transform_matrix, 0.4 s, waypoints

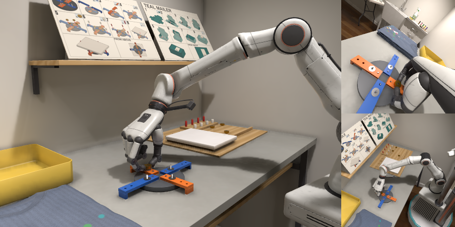R 478 491 24, 0 -1 -100, -24 97 -1, 9, tips 25 45 155, 25 86 157, 9 63 99, -14 59 88, -31 58 79. Base. Camera -263 913 358, 81 -56 -18, -57 -82 0
matrix: -0.972 -0.235 -0.003 0.478 -0.235 0.972 -0.009 0.491 0.005 -0.008 -1.000 0.024; gripper: 0.009; thumb: 0.025 0.045 0.155; index: 0.025 0.086 0.157; middle: 0.009 0.063 0.099; ring: -0.014 0.059 0.088; little: -0.031 0.058 0.079
base: 0.000 0.000 0.000

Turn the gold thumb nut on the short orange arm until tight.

matrix: -0.972 -0.235 0.000 0.477 -0.235 0.972 -0.008 0.491 0.002 -0.008 -1.000 0.024; gripper: 0.015; thumb: 0.017 0.041 0.155; index: 0.032 0.090 0.157; middle: 0.009 0.063 0.098; little: -0.030 0.058 0.078
